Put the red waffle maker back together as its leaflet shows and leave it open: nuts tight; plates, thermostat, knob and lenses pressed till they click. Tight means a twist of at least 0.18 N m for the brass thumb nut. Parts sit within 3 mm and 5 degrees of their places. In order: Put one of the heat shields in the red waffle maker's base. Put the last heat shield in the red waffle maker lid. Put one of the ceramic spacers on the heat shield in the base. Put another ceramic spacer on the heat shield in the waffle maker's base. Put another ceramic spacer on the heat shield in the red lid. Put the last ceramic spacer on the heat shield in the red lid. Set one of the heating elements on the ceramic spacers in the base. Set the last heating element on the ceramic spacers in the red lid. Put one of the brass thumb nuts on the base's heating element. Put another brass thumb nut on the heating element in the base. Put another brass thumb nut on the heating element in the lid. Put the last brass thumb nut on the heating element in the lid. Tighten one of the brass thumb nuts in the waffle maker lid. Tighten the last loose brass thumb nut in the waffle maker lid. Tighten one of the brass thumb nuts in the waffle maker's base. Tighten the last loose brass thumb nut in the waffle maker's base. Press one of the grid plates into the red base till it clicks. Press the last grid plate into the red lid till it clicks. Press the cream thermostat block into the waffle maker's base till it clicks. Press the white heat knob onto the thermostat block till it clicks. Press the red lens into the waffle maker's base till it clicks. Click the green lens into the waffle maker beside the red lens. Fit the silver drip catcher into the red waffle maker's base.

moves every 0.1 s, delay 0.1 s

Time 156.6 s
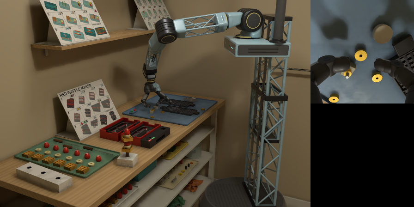C517 R494697871508600503591492541040t500467657i530625657m500531660r470625657e513557781

R499501500t500502501m500498500
R500507499t500505501m500495500
R500513499t500505500m500495500
R501516499t500505500m500495500
R501514500m500495500
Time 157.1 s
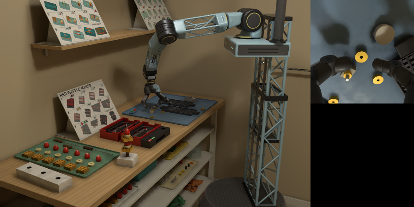C517 R494701871507600503591492541032t500471658i530625657m500526660r470625657e514560782

R501509500t500503500m500495500
Rt500503500m500495500
Rt500503500m500495500
Rt500504500m500495500
Rt500504500m500495500
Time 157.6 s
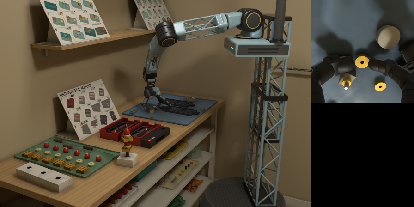C517 R494704871507600503591492541020t500475659i530625657m500519660r470625657e514561783

Rt500504499m500501500
Rt500501498i500499501m500496498r500499501
Rt500502498i500496504m500494497r500496504
Rt500502498i500495505m500493497r500494505
Ri500493506r500493505
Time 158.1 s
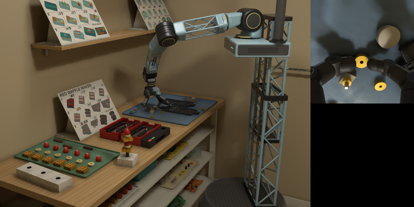C517 R494704871507600503591492541017t500477658i530623659m500518660r470623659e514561783

Ri500496503m500493497
R500498500t500504498i500497502r500494505
R500495500i500496503m500491496
R500486500t500505498i500493505m500491496r500494505
R500478497
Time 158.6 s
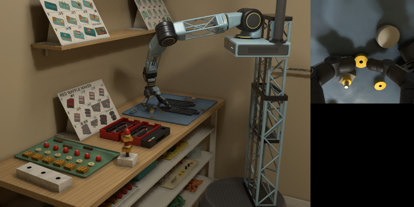C517 R494703870507600503591492541017t500477658i530615664m500517660r470614666e514559782

R499470485500499500500t500507497i500494504m500489495
R497468469500498500500i500494503m500488494r500498501
R495472453500497500500t500508497i500494503r500498501
R495480443500496500500t500509496i500494503m500487493r500497502e513481450
R495488439500496499500i500494503m500486493r500495503e516487449
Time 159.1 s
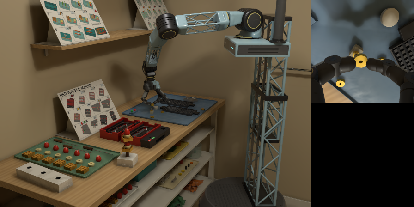C517 R493689856506600503590493543017t500477658i530605671m500517660r470609669e516546766

R495493438500496499500
R494497437500495499500t500510495i500495503m500484492r500495503
R494498437500495500500i500495503m500484491r500495503
R494498437499496500500
R495497437499496500500e524493458
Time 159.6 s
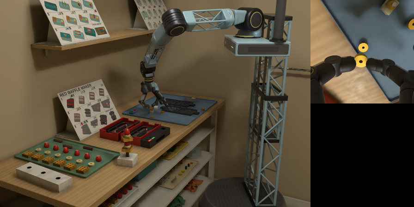C517 R490686825506600505586492550016t500477659i530598675m500517661r470602673e526540742

R495497437500496499500i500498501r500498501e525494460
R495498437500495499500e527495460
R494497437500495500500
R494498438499496500500
R495500438499496500500i500499500r500498500
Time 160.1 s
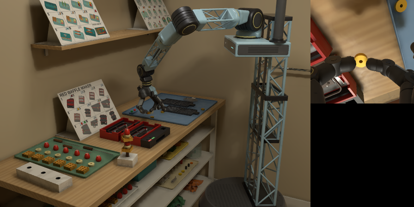C517 R487685792506600505582492557016t500477659i530596676m500517661r470600674e540537723

R494498439500496500500
R495502442500496500500r500498501e526502473
R496507450499496500500r500497501e522509478
R498513469e511511489
R498514486
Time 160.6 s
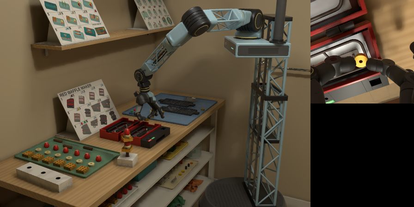C517 R484686764506600505578492562016t500477659i530594676m500517661r470596676e550540711

R500512497
hold
hold
hold
hold
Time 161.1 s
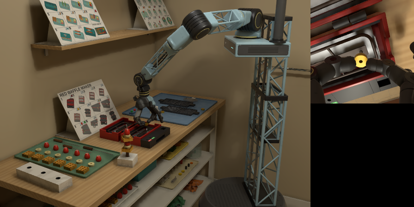C517 R484690762506600504578492563016t500477659i530594676m500517661r470595676e550542712

hold
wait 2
R500500501
hold
R500500500501500500500
hold
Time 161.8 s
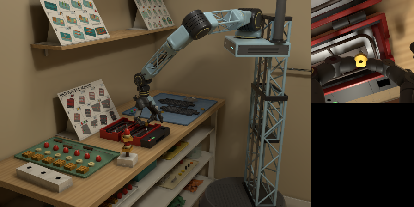C517 R484690762506600505578492562016t500477659i530594676m500517661r470595676e550542712

R500501500
R500503501499500501500
R501505501
R501505500
R502506500500500501500
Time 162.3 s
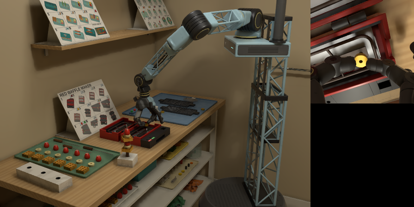C517 R484692762505600504578493563016t500477659i530594676m500517661r470595676e550543712

R501506500
R501506500499500501500
R501505500
R501506501500500501500
R501506500500500501500
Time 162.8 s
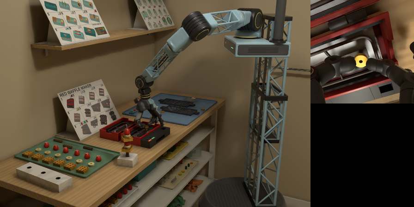C517 R485695762504600504578495563016t500477659i530594676m500517661r470595676e549544712

R500505500
R500504500
R500504501
hold
hold
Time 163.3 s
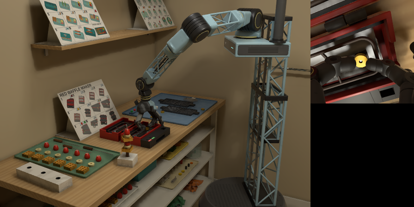C517 R485697762503600504578495563016t500477659i530594676m500516661r470595676e549546713

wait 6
Rt500506497m500490494
R500499501t500501499m500498499
R500498501t500499500m500501500
hold
R500496500t500498500m500502500
R500494500m500502500
R500486501500501500500t500496500i500506498m500505500r500505498
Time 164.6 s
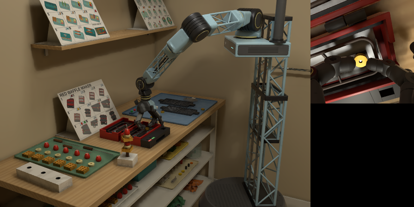C517 R485696762503600504578495563018t500476658i530594676m500518661r470595676e549544713

R502479506500503500500t500493500i500517491m500509500r500517491
R506475523500510499500t500491499i500520489m500511499r500520489
R510477541500518499500t500493500i500516490m500509499r500519488
R514485557501525499500t500497500i500513490r500514490
R515492562501528499500t500499500i500506495r500509493e478496524
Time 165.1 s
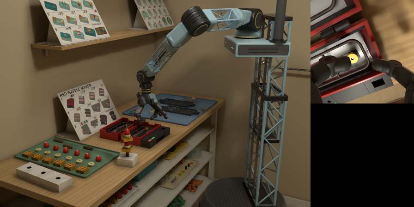C517 R488686773504600503588495548039t500467658i530616664m500529660r470617663e545535717

R516498565500529498500i500509492e473503531
R516499565500529498500r500503497e472503534
R517500566500529498500i500505496e471505538
R517500565500529499500i500504496e472506540
R517500564500529499500i500502498
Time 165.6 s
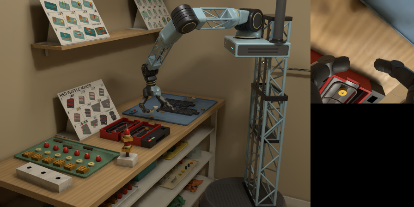C517 R496685806508600500600492498041t500467658i530623658m500531660r470624657e531537735

R516500564500529499500
R516499565500529498500
R517501565499529498500e476510551
R516503564499529499500
R517508562499528499500
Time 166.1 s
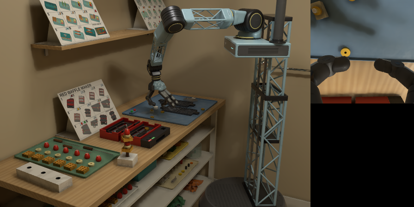C517 R505685839509599495585490448041t500467658i530625657m500531660r470625657e518541761

R515516556500524499500
R512524545500520500500
R507526526500512500500
R503523510
R500514501
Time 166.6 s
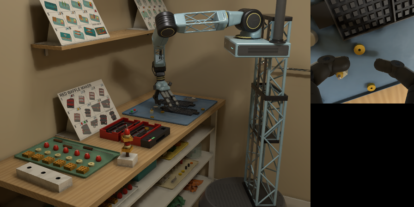C517 R510695861507599491562488423041t500467658i530625657m500531660r470625657e513550781

hold
hold
hold
hold
hold
R500500499
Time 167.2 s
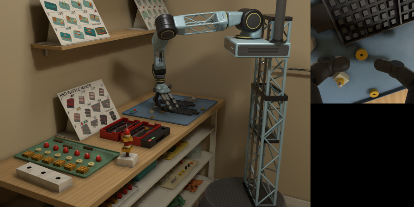C517 R510697861507599491563488423041t500467658i530625657m500531660r470625657e513551781

hold
hold
hold
R501506499t500504500m500497500
R501513499t500506500m500495500
R501517499m500495500
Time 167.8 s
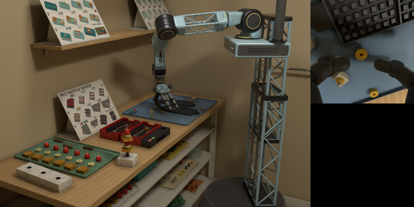C517 R510699860507599491563488423038t500469658i530625657m500529660r470625657e513553782

R500516499t500504500m500495500e502515499
R500510499m500495500e501508500
Rt500502500m500495500e501504498
Rt500503500m500495500
Rt500504500m500495500
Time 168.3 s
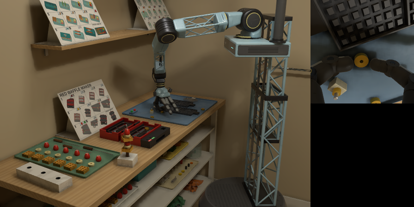C517 R511704860507599491563488423025t500473658i530625657m500522660r470625657e513557781

Rt500504500m500495500
Rt500504499m500495500
Rt500500499m500499500
Rt500502498i500498502m500495497r500498502
Rt500505497i500493506m500489494r500493506
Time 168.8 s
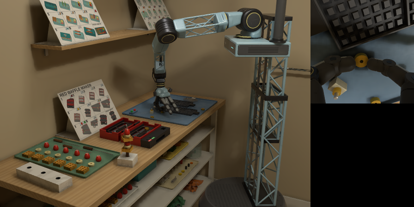C517 R511704860507599491563489423018t500477658i530625657m500518661r470625657e513557781

Rt500508496i500493506m500486492r500493506
Ri500492506r500492506
R500498500t500510495i500492506m500485492r500492506
R500495500i500492506r500492506
R500486500i500492505r500492505
